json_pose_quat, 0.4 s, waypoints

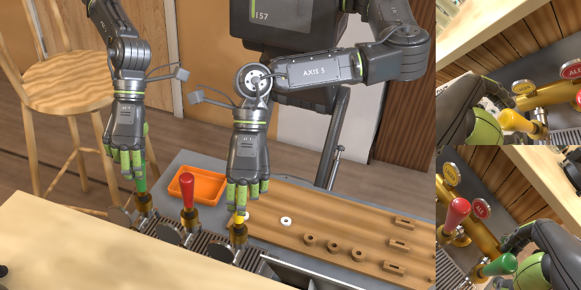R 627 -109 248, -1 -1 -100, 95 31 -1, 35, tips 15 22 125, 24 71 126, 6 71 125, -9 39 64, -21 39 58. L 628 111 245, 0 0 -100, -95 -32 0, 34, tips 15 -22 124, 23 -71 125, 6 -71 125, -10 -40 64, -22 -40 57. Base. Camera 1284 384 985, -69 -33 -65, -42 91 -2
{"right": {"position": [0.627, -0.109, 0.248], "rotation": [0.001, -0.586, -0.811, 0.004], "gripper": 0.035, "thumb": [0.015, 0.022, 0.125], "index": [0.024, 0.071, 0.126], "middle": [0.006, 0.071, 0.125], "ring": [-0.009, 0.039, 0.064], "little": [-0.021, 0.039, 0.058]}, "left": {"position": [0.628, 0.111, 0.245], "rotation": [0.001, 0.811, -0.585, 0.000], "gripper": 0.034, "thumb": [0.015, -0.022, 0.124], "index": [0.023, -0.071, 0.125], "middle": [0.006, -0.071, 0.125], "ring": [-0.010, -0.040, 0.064], "little": [-0.022, -0.040, 0.057]}, "base": [0.000, 0.000, 0.000]}

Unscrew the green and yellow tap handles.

{"right": {"position": [0.629, -0.108, 0.249], "rotation": [0.001, -0.832, -0.555, 0.002], "index": [0.024, 0.072, 0.125], "ring": [-0.010, 0.040, 0.065], "little": [-0.021, 0.040, 0.059]}, "left": {"position": [0.627, 0.111, 0.245], "rotation": [0.007, 0.560, -0.828, 0.002], "gripper": 0.035, "thumb": [0.015, -0.021, 0.124], "ring": [-0.010, -0.040, 0.066], "little": [-0.022, -0.040, 0.059]}}
